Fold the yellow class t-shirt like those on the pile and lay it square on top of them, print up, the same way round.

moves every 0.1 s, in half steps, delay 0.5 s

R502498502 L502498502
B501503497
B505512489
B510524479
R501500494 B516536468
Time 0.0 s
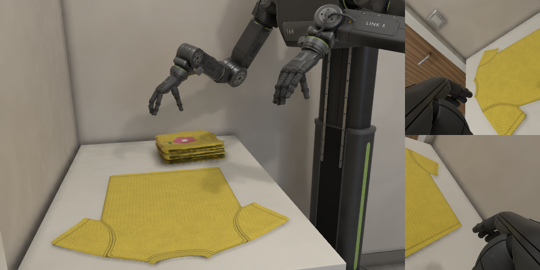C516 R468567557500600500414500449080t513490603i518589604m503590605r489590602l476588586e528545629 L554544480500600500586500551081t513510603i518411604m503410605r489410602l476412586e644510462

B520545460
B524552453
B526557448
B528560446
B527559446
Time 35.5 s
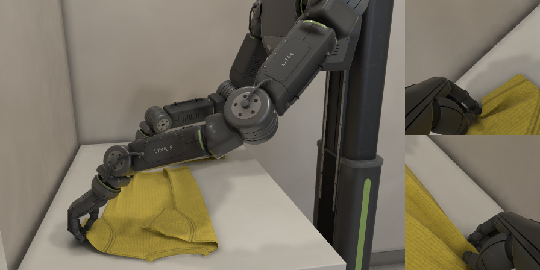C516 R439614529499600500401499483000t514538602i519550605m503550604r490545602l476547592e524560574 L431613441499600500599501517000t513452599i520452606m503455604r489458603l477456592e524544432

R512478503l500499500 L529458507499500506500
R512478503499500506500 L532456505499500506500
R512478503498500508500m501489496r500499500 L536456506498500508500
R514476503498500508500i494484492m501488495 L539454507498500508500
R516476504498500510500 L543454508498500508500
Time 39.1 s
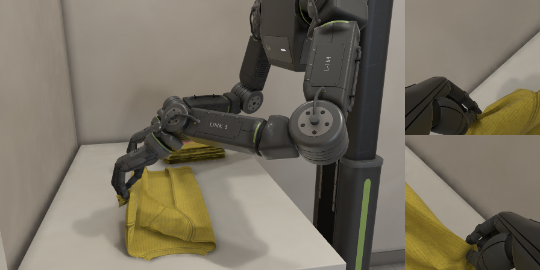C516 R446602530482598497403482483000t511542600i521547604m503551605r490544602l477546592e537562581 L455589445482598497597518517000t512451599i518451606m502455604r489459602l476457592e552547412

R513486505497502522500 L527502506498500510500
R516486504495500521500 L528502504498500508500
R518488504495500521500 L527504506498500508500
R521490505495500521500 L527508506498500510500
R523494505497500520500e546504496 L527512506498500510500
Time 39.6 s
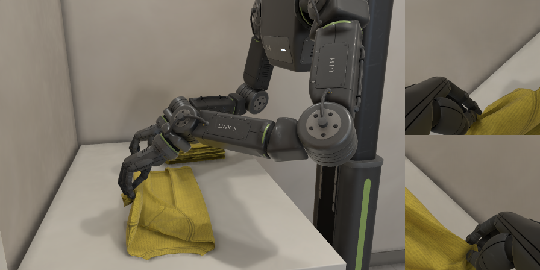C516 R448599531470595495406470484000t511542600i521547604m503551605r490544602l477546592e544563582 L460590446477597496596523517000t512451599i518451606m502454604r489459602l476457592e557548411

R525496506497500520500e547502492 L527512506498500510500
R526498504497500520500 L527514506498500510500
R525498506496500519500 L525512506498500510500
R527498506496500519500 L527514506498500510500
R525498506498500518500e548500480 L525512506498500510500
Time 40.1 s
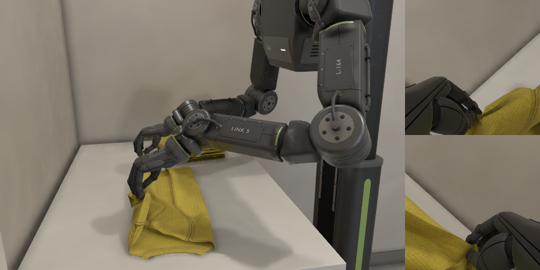C516 R450597531459591493411458485000t511542600i521547605m503551605r490544602l477546592e551564582 L464590446472596495595528516000t512451599i518451606m502455604r489459602l476457592e562549411

R519498504499500514500e534500485 L519508504
hold
R506500501
hold
hold
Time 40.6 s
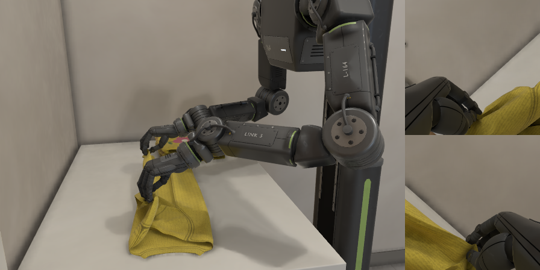C516 R455596532447584491417446486000t511542600i521548605m503551605r490544602l477546592e561564579 L468593447466594493592535516000t512451599i518451606m502454604r489459602l476457592e568551412

hold
hold
hold
L500500502
hold
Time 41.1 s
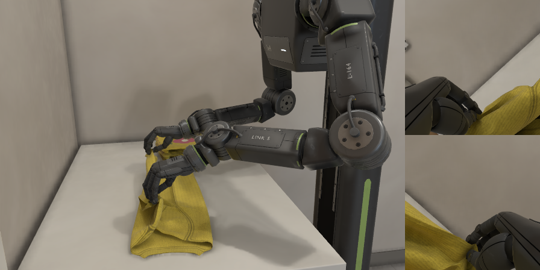C516 R457596532442581490420441486000t511542600i520548605m503551606r490544602l477546592e565564577 L470594448463593493591537515000t512451599i518451606m502454604r489459602l476457592e571551413

hold
hold
hold
hold
L502500500
hold
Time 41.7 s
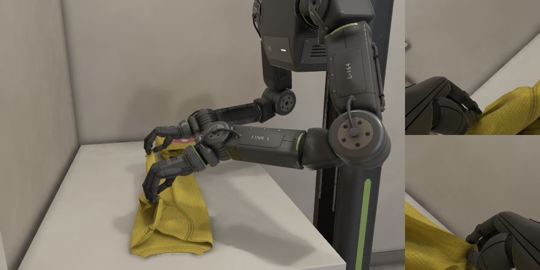C516 R457596532442581490420441486000t511542600i520548605m503551606r490544602l477546592e565564577 L470594448463593493591537515000t512451599i518451606m502454604r489459602l476457592e571551413

R502504502 L508504502502500502500
R503508503e497498503 L514508503
R503512503e497498505 L519514504501500504500
R504514501e494498507 L521516505499500506500m502510495
R504516501e494500507 L523518505
R503516503e497500505 L521518505499500506500
R503516503e497500505 L522518503
R503516503e497500505 L522516503501500506500
R502516502 L521516505
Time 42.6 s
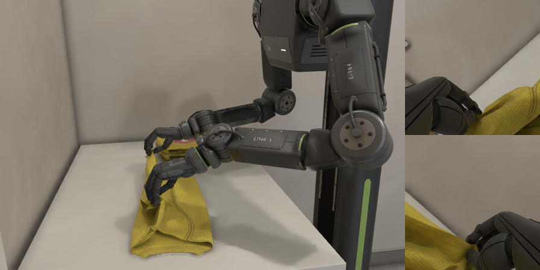C516 R457597532442581490420441486000t511542600i520548605m503551606r490544602l477546592e565564578 L472596448462592493591539516000t512451599i518451606m502454604r489459602l476457592e573552414

R502514502500500498500 L519518504
R500514502 L518518504500500502500
R498512502 L516518504500500502500
R498514502500500498500 L514518503
R498514500501500496500 L514518503500500502500
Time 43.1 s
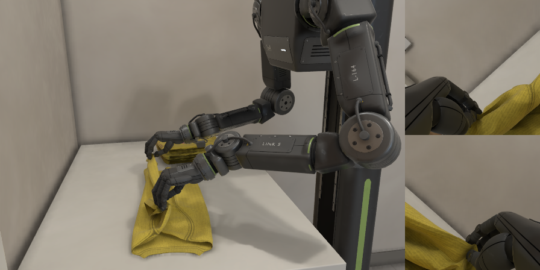C516 R457600533442581490420441487000t511542600i520548605m503551606r490544602l477546592e564564578 L476599449459591493590542516000t512451599i519451606m503454605r489459602l476457592e578553416

R500514500 L514518503
R500512500501500496500 L514516503
R500508502 L512512503500500502500
hold
hold
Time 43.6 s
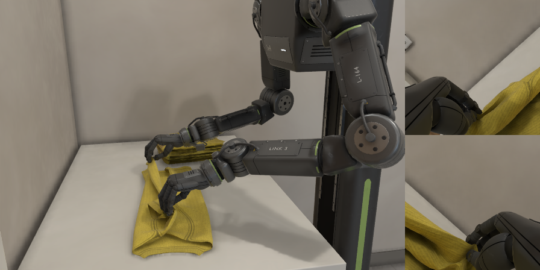C516 R457603533443582490420442486000t511542600i520548605m503551606r490544602l477546592e563564578 L478603449458590493589543516000t512451599i519451606m503454605r489459602l476457592e580554417

hold
hold
hold
hold
hold
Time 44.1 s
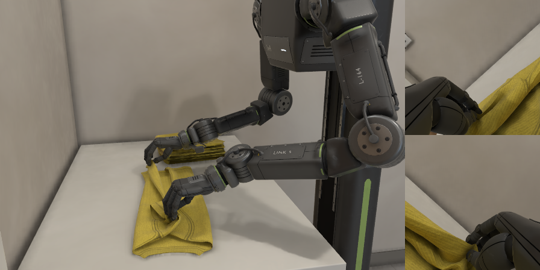C516 R456605533445583491418444486000t511542600i520548605m503551606r490544602l477546592e562564578 L480606450457590493589544515000t512451599i519451606m503454605r489459602l476457592e582554419

hold
R502500500
R500500500
R492496500
R484494498498500498500
R480490497
R478490497499498496500
R476490497
R476490499501498496500
R476490499
R476490497501500496500
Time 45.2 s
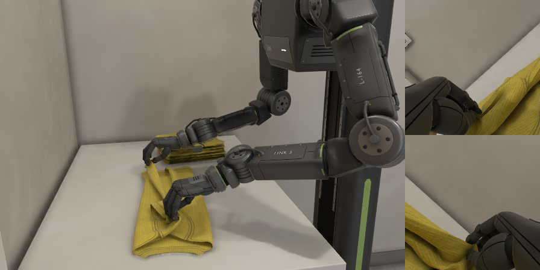C516 R455605533445583491418444486000t511542600i520548605m503551606r490544602l477546592e561564578 L481606450457590493588544515000t513451599i519451606m503454605r489459602l476457592e582554419

R474494496
R474498496
R474500496500500498500
R474502496501500496500
R474502496
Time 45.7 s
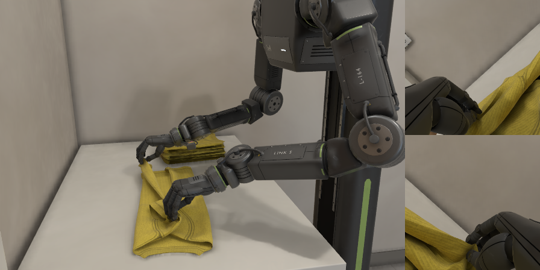C516 R450603532447585490417447486000t511542600i520548605m503551606r490544602l477546592e553564581 L481606450457590493588544515000t513451599i519451606m503454605r489459602l476457592e582554419

R474502496501500496500
R474502496
R476502497
R482502496500500498500
hold
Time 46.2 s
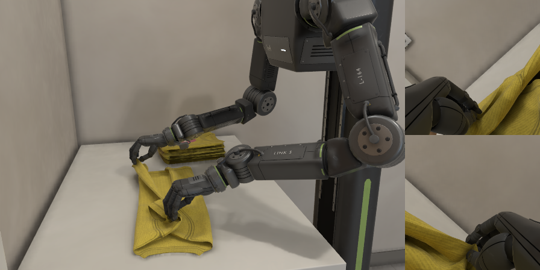C516 R445603531449586491416448485000t511542600i520548605m503551606r490544602l477546592e549564580 L481606450457590493588544515000t513451599i519451606m503454605r489459602l476457592e582554419

hold
hold
R502498502
hold
hold
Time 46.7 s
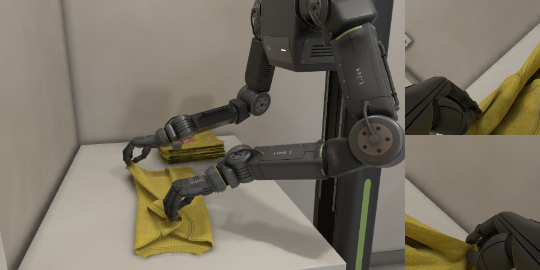C516 R440604530451587491415450485000t511542600i520548605m503551605r490544602l477546592e543564579 L481606450457590493588544515000t513451599i519451606m503454605r489459602l476457592e582554419

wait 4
L504498501500500498500t504484489i498521490m501509496r500499500
L506496501501500496500t502497498i498512495m501504498r500496500l500497500
L506496501499500494500t500515505i499501499m500497500r500491500l500493500
L506496501499500494500t500518506m500498501r500493500l500495500
L506494501499500494500t500527507i499496499m500492501r500493499l500491500
L508494502501500494500i499501499m501494501r500497500l500496500e491492486
L508494502501500494500t500525503i499496499m501491500r500493500l500493500
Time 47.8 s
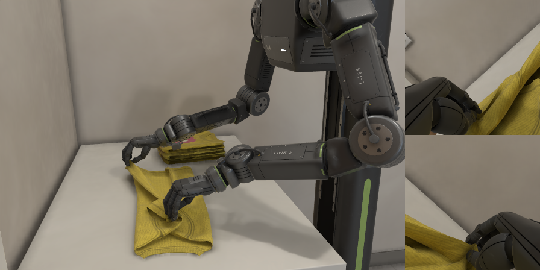C516 R440604530451587491415450485000t511542600i520548605m503551606r490544602l477546592e542564579 L481606450457590493589544515000t512451599i518451606m503454605r490459602l476457592e582554419

L506494501502500492500t500504500i500499500m500498500r500497500l501497500
L502492502500500490500t500502499i500493500m500494500r500493500l501493500
L496486501501500488500t500497499i500497500m500498499r500496500l500496500
L494484501501500486500t500503500i500493500m500494500r500493500l500493500
L492482500503500486500t500501500i500498500m500498500r500498500l500497500
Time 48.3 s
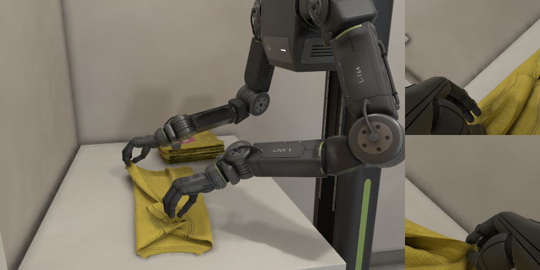C516 R440604530451587491415450485000t511542600i520548605m503551605r490544602l477546592e542564579 L482605450461592493590540515014t513475605i518449605m503448606r489450602l476448592e582553417

L490480500504500484500t500506500i500493500m500494500r500493500l500493500
L489480502504500484500t500502500i500498500m500498500r500498500l500498500
L490480500502500484500t500507500i500493500m500493500r500493500l500493500
L492482500502500484500t500502500i500498500m500498500r500498500l500499500
L492482500502500484500t500507500i500493500m500493500r500493500l500494500
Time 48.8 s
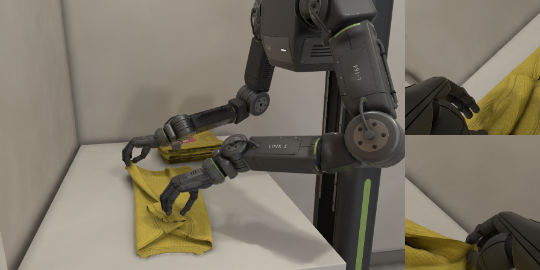C516 R440604530451587491415450485000t511542600i520548605m503551605r490544602l477546592e542564579 L481603450468595494593532516027t513481605i518441605m504441605r489440602l477439592e578552414

L491482502503500486500l500495499
L493486503502502490500t500505500
hold
Ll500499500
hold
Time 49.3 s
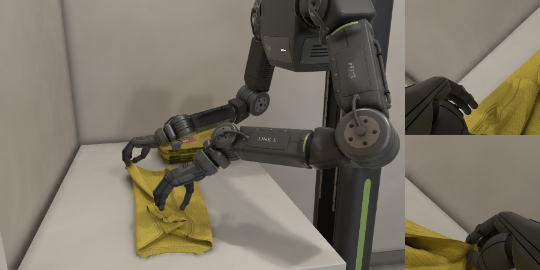C516 R440604530451587491415450485000t511542600i520548605m503551605r490544602l477546592e542564579 L480600450478598496596522517039t513486604i518435605m503435605r489434602l477433592e572550411

L502498500
hold
hold
hold
L497500505501496494500t500503500i500497500m500497500r500497500l501499501
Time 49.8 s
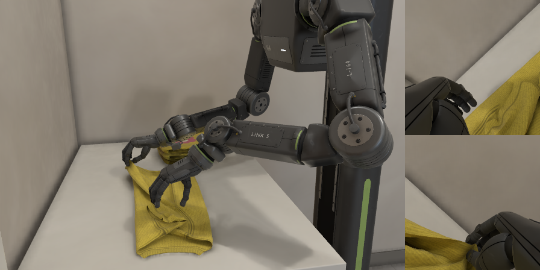C516 R440604530451587491415450485000t511542600i520548605m503551605r490544602l477546592e542564579 L479598450483598497597518516048t513491604i518431605m503430605r489430602l477428591e570549411

L491502512503494488500t500502500l500498500
L486502517504492484500t500505500i500494500m500494500r500494500l501497500
L485502519504494482500t500502500i500498500m500498500r500498500l500498499
L483502519504494482500t500506500i500494500m500494500r500494500l500495498
L485502519504494482500t500503500i500498500m500498500r500498500l500497499
L485502519504492482500t500507500i500494500m500494500r500494500l500496499
L485500521504492482500t500503500i500498500m500498500r500498500l500499500
L485502521504492482500t500507500i500493500m500493500r500493500l500495498
